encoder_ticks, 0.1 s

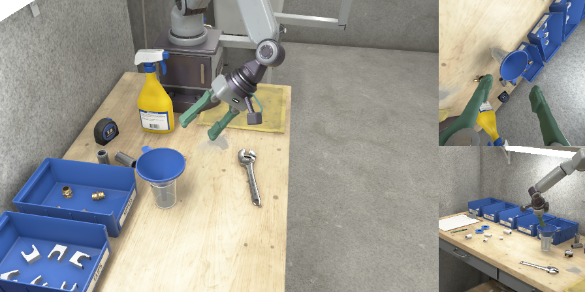R joints -34 49 84 -44 68 30, 452 133 222, 22 -63 -74, 40 -64 66, 70. Camera 1077 279 714, -75 -12 -65, -16 99 0
1665,2602,3002,1545,2820,2387,70

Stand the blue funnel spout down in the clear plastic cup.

done
